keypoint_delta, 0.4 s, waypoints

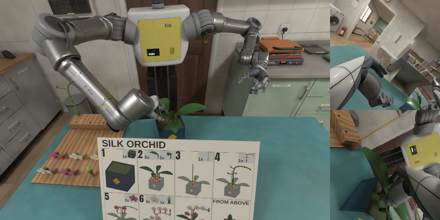R -38 467 524, 47 87 15, -18 -7 98, 0, tips 17 40 134, 18 62 135, 7 49 68, -11 46 60. L 340 392 633, -87 26 -42, -43 0 90, 61, tips 12 -12 134, 25 -90 135, 6 -89 135, -11 -44 71. Base. Camera 593, -3 63 78, 100 5 0

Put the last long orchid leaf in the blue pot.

R500510500500500500500500500t507520492i502480492m500500500r500499501 L500501500498498504502499496t500500500i500500500m500500500r500500500 B500500500
